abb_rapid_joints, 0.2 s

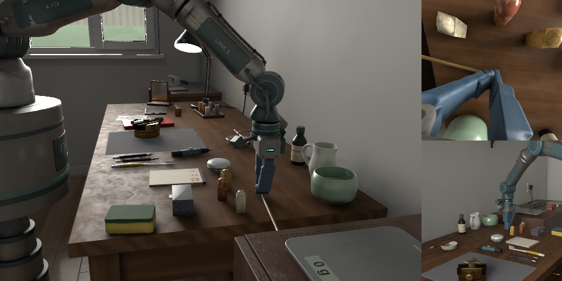R joints 24 67 66 2 47 -16, 666 -279 18, 1 3 -100, 18 98 3, 0. Torso joints 209. Camera 361 -1026 373, 22 94 -28, 97 -22 1
MoveAbsJ [24.3,67.2,65.9,2.3,46.8,-15.7], vmax, fine, tool0;
g_MoveTo 0.0;
Set_torso [209.4];

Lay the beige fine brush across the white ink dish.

MoveAbsJ [24.6,62.7,68.5,3.6,47.8,-7.7], vmax, fine, tool0;
g_MoveTo 22.0;
